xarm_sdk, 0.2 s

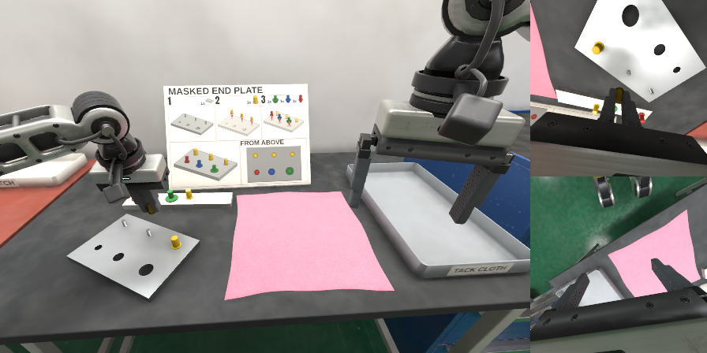R 392 -95 1030, 0 0 -100, 0 100 0, 110. L 437 347 906, 22 7 -97, -31 95 0, 12. Base. Camera 127 22 1213, 82 21 -53, 24 -97 0
right.set_servo_cartesian([391.7, -95.0, 1030.5, 179.9, -0.1, -180.0])
right.set_gripper_position(850)
left.set_servo_cartesian([437.0, 346.8, 906.3, -179.8, 13.6, -162.2])
left.set_gripper_position(90)
base.move(0.0, 0.0, 0.0)

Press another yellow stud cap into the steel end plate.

right.set_servo_cartesian([391.7, -95.0, 1030.4, 179.9, -0.1, -180.0])
left.set_servo_cartesian([418.7, 354.5, 886.3, -179.8, 13.1, -160.7])
left.set_gripper_position(87)
base.move(0.1, 0.0, 0.0)
